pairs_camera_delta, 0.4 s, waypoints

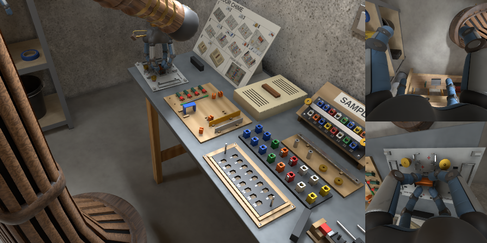R -104 -258 1425, 4 89 46, 36 -44 82, 36, tips 0 -29 178, 27 -6 178, -3 27 178, -28 0 178. L -838 -480 1318, 0 75 66, 98 14 -16, 195, tips 0 110 179, 110 0 179, 0 -110 179, -110 0 179. Base. Camera 788, 0 -75 -66

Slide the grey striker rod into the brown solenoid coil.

R: position x=+1 y=+0 z=-13 rotation rx=+13.8 ry=-2.6 rz=+1.2 grip=+17 thumb thumb_x=+0 thumb_y=-7 thumb_z=+0 index index_x=+9 index_y=+6 index_z=+2 middle middle_x=+4 middle_y=+9 middle_z=+1 ring ring_x=-9 ring_y=-1 ring_z=+1 | L: position x=+0 y=+0 z=-1 | base forward=+0 left=+0 turn_left=+0.0
